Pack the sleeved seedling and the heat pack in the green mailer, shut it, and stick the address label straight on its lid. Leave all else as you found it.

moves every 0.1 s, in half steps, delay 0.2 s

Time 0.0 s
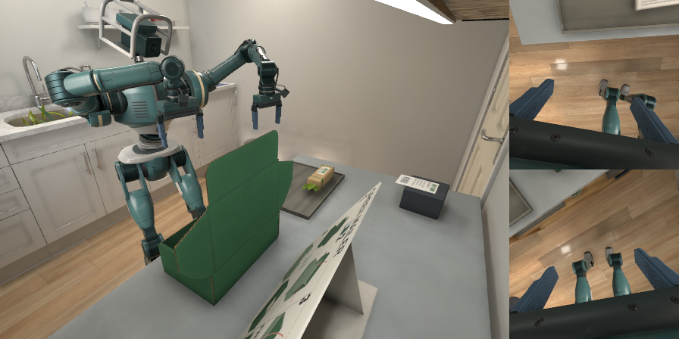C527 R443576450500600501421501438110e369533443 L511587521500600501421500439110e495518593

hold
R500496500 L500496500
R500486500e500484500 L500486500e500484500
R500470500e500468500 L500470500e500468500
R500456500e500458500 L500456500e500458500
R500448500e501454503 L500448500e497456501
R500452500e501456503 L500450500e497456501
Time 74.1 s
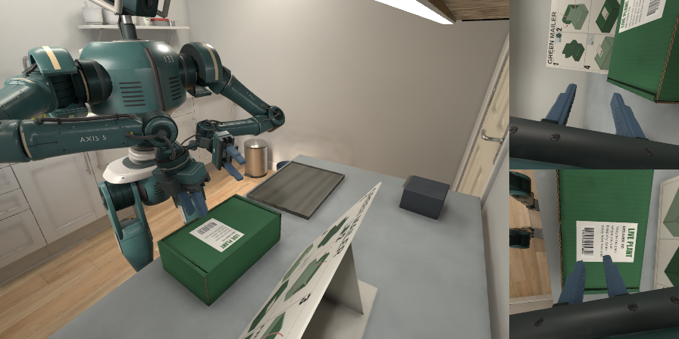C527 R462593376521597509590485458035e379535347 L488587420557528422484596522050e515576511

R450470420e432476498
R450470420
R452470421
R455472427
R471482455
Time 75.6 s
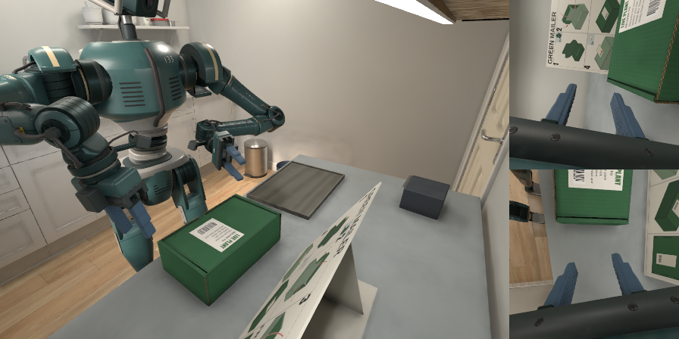C527 R445582349521597509590485458050e358530347 L488587420557528422484596522050e515576511

hold
hold
hold
hold
hold
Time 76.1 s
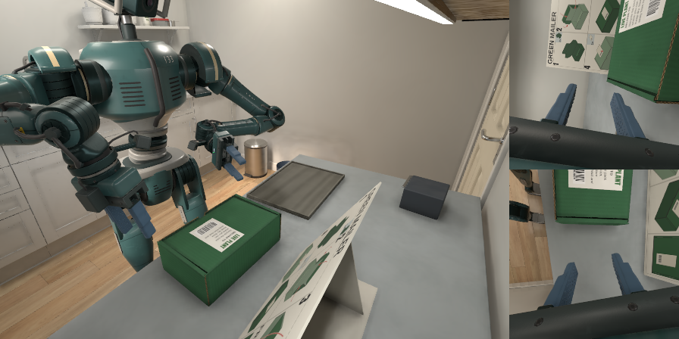C527 R445582349521597509590485458050e358530347 L488587420557528422484596522050e515576511

done
